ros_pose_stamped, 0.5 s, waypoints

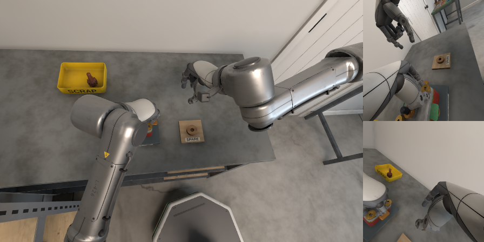R 582 26 1048, 3 17 -99, 100 2 3, 23, tips 14 24 134, 16 78 136, 7 47 80, -11 44 71. L 546 166 951, 1 1 -100, -44 90 0, 5, tips 17 -38 132, 16 -72 134, 7 -47 71, -11 -45 62. Base. Camera 329 207 1506, 33 -26 -91, -33 -93 15
right_pose: {position: {x: 0.5821, y: 0.0263, z: 1.0477}, orientation: {x: -0.696, y: -0.713, z: -0.069, w: 0.049}}
right_gripper: {position: 0.0226}
right_thumb: {thumb_x: 0.0141, thumb_y: 0.0236, thumb_z: 0.1344}
right_index: {index_x: 0.0162, index_y: 0.0780, index_z: 0.1357}
right_middle: {middle_x: 0.0068, middle_y: 0.0469, middle_z: 0.0799}
right_ring: {ring_x: -0.0106, ring_y: 0.0436, ring_z: 0.0711}
left_pose: {position: {x: 0.5462, y: 0.1658, z: 0.9512}, orientation: {x: -0.225, y: 0.974, z: 0.003, w: 0.003}}
left_gripper: {position: 0.0054}
left_thumb: {thumb_x: 0.0167, thumb_y: -0.0380, thumb_z: 0.1321}
left_index: {index_x: 0.0162, index_y: -0.0717, index_z: 0.1336}
left_middle: {middle_x: 0.0072, middle_y: -0.0474, middle_z: 0.0708}
left_ring: {ring_x: -0.0106, ring_y: -0.0446, ring_z: 0.0622}
base: {forward: 0.0000, left: 0.0000, turn_left: 0.000}

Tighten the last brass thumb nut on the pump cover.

right_pose: {position: {x: 0.5818, y: 0.0255, z: 1.0477}, orientation: {x: -0.694, y: -0.715, z: -0.069, w: 0.051}}
right_gripper: {position: 0.0225}
right_thumb: {thumb_x: 0.0143, thumb_y: 0.0238, thumb_z: 0.1344}
right_index: {index_x: 0.0159, index_y: 0.0787, index_z: 0.1355}
right_middle: {middle_x: 0.0067, middle_y: 0.0471, middle_z: 0.0792}
right_ring: {ring_x: -0.0106, ring_y: 0.0436, ring_z: 0.0712}
left_pose: {position: {x: 0.5459, y: 0.1614, z: 0.9524}, orientation: {x: -0.070, y: 0.998, z: -0.003, w: -0.001}}
left_gripper: {position: 0.0000}
left_thumb: {thumb_x: 0.0236, thumb_y: -0.0858, thumb_z: 0.1011}
left_index: {index_x: 0.0291, index_y: -0.0142, index_z: 0.0947}
left_middle: {middle_x: 0.0072, middle_y: -0.0485, middle_z: 0.0678}
left_ring: {ring_x: -0.0107, ring_y: -0.0465, ring_z: 0.0604}
base: {forward: 0.0002, left: -0.0002, turn_left: -0.001}
